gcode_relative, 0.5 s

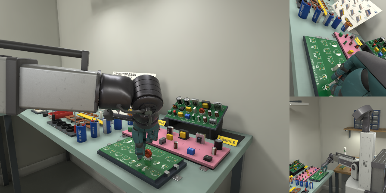R 627 -175 48, 0 4 -100, 67 75 3, 3, tips 15 40 121, 24 61 123, 6 55 122, -8 29 64, -17 31 57. Base. Camera 309 -566 312, 64 75 -18, 76 -65 0

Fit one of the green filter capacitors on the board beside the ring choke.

G91 G1 X0.0 Y0.4 Z-12.5 A0.9 B-0.2 C-2.0 S0.0
